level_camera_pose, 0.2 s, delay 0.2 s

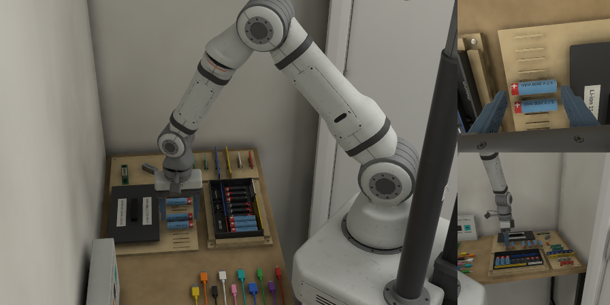R -117 1058 1275, 0 100 0, -100 0 -9, 68. Base. Camera 1102, 0 56 83, 100 0 0
R471765569500600500400500491068 B500500500

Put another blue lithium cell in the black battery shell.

hold
